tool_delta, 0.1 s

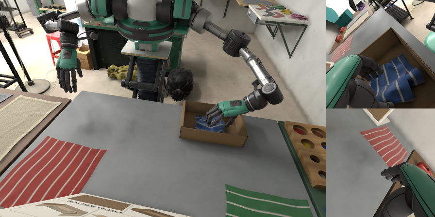R -352 435 670, -1 100 0, 9 0 -100, 96, tips 15 -13 123, 21 106 124, 4 106 125, -13 107 122, -27 102 104. L 253 510 530, -16 99 2, 97 16 -16, 60, tips 15 -9 125, 21 -84 125, 4 -84 125, -13 -85 122, -27 -83 111. Base. Camera 1357, 3 65 76, 100 -5 0

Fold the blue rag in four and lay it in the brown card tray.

R500500500500500500500t500500500i500501500m500499500r500500500l499503499 L501497486499500500500t500500499i500499499m500500500r499500500l499496499 B500500500
